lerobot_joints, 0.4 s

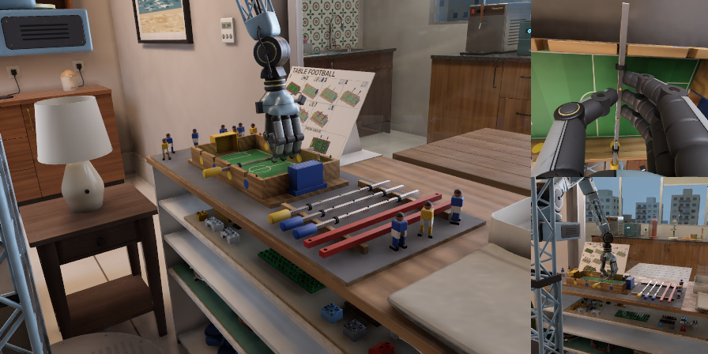R joints -15 61 -21 110 56 17 37, 661 -39 72, 0 -7 -100, 7 -100 7, 2, tips 0 -14 175, 30 12 178, 0 11 178, -30 11 178. Torso joints 732. Base. Camera 53 -1098 420, 44 84 -32, 88 -48 -6
{"j1.pos": -15.5, "j2.pos": 60.9, "j3.pos": -20.8, "j4.pos": 110.3, "j5.pos": 56.2, "j6.pos": 16.8, "j7.pos": 36.5, "grip.pos": 1, "thumb_x.pos": 0.0, "thumb_y.pos": -13.6, "thumb_z.pos": 175.3, "index_x.pos": 30.3, "index_y.pos": 11.6, "index_z.pos": 177.6, "middle_x.pos": 0.0, "middle_y.pos": 11.2, "middle_z.pos": 178.3, "ring_x.pos": -30.3, "ring_y.pos": 11.0, "ring_z.pos": 177.9, "t1.pos": 731.7, "forward.pos": 0.0, "left.pos": 0.0, "turn_left.pos": 0.0}

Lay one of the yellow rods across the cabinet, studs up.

{"j1.pos": -15.4, "j2.pos": 60.9, "j3.pos": -20.7, "j4.pos": 110.4, "j5.pos": 56.2, "j6.pos": 16.7, "j7.pos": 36.4, "grip.pos": 3, "thumb_x.pos": 0.0, "thumb_y.pos": -15.3, "thumb_z.pos": 175.3, "index_x.pos": 30.3, "index_y.pos": 13.2, "index_z.pos": 177.9, "middle_x.pos": 0.0, "middle_y.pos": 12.8, "middle_z.pos": 178.5, "ring_x.pos": -30.3, "ring_y.pos": 12.6, "ring_z.pos": 178.1, "t1.pos": 731.7, "forward.pos": 0.0, "left.pos": 0.0, "turn_left.pos": 0.0}
